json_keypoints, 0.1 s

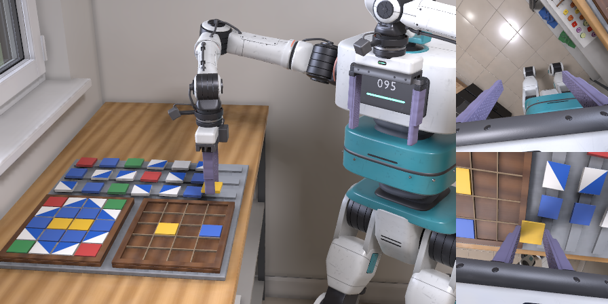R 411 -320 67, -1 0 -100, -82 -57 1, 47. L 295 79 283, 0 0 -100, 0 -100 0, 128. Base. Camera 1394 681 787, -66 -63 -41, -68 73 -2
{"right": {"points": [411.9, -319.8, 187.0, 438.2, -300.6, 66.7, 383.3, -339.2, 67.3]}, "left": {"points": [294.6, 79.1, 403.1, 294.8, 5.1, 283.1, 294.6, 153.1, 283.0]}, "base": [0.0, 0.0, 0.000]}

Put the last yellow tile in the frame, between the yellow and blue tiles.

{"right": {"points": [458.5, -297.2, 186.8, 483.6, -278.9, 66.8, 433.0, -315.0, 66.8]}, "left": {"points": [294.8, 79.4, 403.1, 294.9, 5.2, 283.2, 294.7, 153.2, 282.9]}}
